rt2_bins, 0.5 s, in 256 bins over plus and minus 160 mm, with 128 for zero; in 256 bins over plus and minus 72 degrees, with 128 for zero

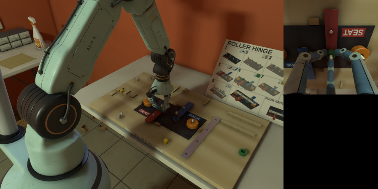R 441 -26 51, 0 0 -100, 53 85 0, 23, tips 0 -20 146, 17 10 146, -16 9 146. Base. Camera -188 -453 650, 62 54 -57, 64 -77 -4

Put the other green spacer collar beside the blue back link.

0 128 126 144 128 128 128 193 128 124 128 131 130 128 125 130 128 128 128 128
